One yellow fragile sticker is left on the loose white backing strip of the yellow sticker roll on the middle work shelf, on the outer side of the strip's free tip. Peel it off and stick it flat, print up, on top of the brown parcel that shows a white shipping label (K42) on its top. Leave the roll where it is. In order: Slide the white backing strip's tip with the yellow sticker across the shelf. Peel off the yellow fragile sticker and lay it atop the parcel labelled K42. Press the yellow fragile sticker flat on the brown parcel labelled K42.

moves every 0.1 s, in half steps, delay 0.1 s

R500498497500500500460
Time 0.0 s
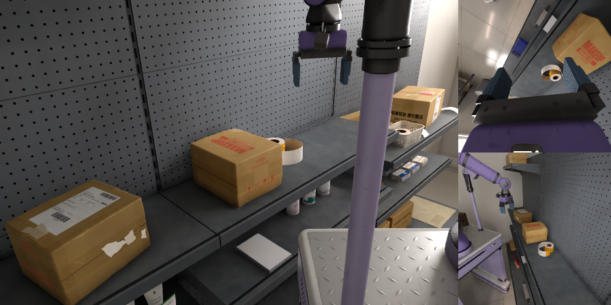C524 R549546442500600499400500506094e613449376

R500506511501492501460
R499518534507482504460
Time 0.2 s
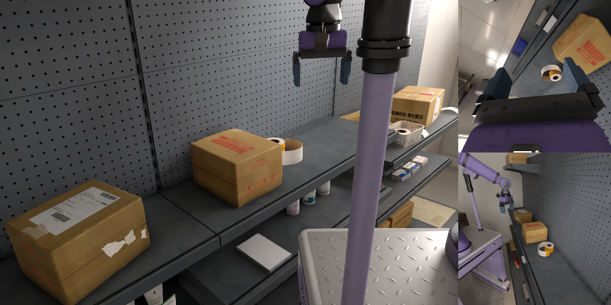C524 R549546442500600500400500505082e613449376

R499528554510472504460
R500532564511466506462
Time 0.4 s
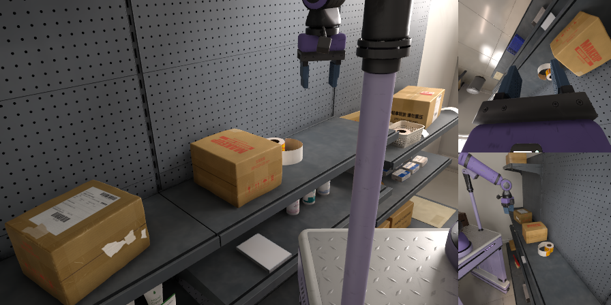C524 R549549447498600502400498497043e612449377

R500532566513464507500
R500534569513464507500
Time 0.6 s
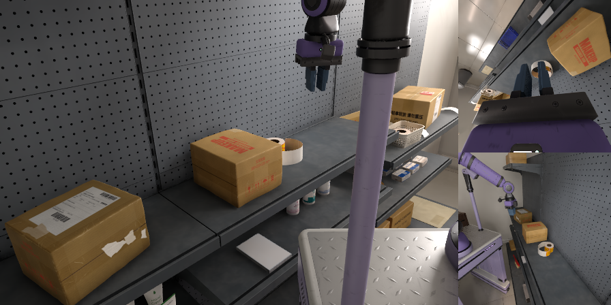C524 R549553454495600506401496484015e609450381

R500534569513464507500
R499534568513464507500
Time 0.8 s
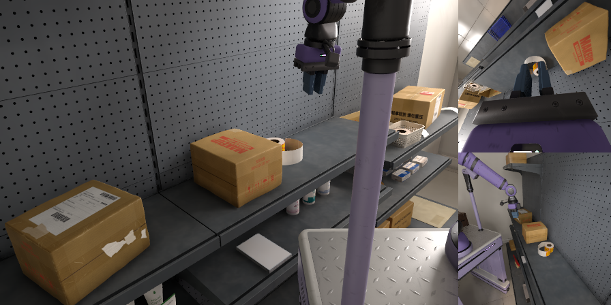C524 R549556462492599509405495470015e606450386

R499532565513464507500
R499534568513462507500
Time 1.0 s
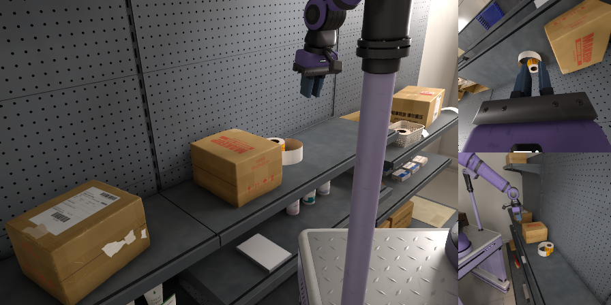C524 R549560470487598512410494458015e604452391

R499534565511464509500
R499534565511464509500
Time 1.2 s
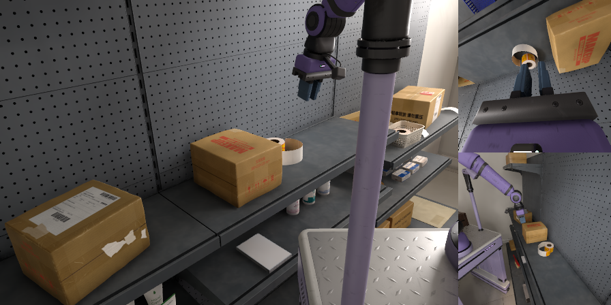C524 R548564477483598514417493445015e602453397

R500534566513464507500
R500536569513464507500
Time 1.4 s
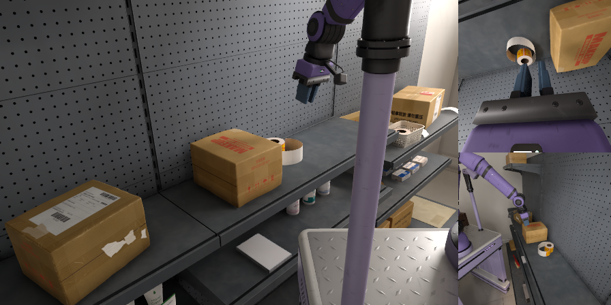C524 R548568485477596515425493434015e600455404

R499540574513464507500
R500546578511466506500
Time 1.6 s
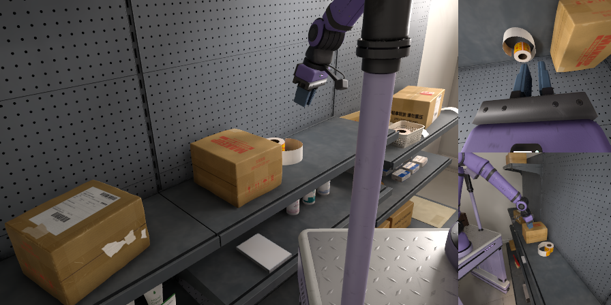C524 R548572493473595516435494424015e601458412

R500550581510470504500
R502550576508476506500
